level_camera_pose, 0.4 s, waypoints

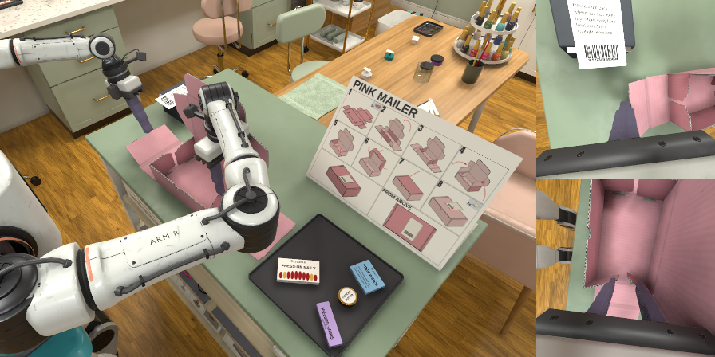R -101 696 624, 1 100 1, 66 -1 75, 47. L -373 727 883, 27 95 -18, 72 -32 -62, 0. Base. Camera 776, 0 74 68, 100 0 0
R475674406501600501566499575047 L407682471527595482572468438000 B500500500

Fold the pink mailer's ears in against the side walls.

R474676406500600500566500575047 L418670463543590490569460440062
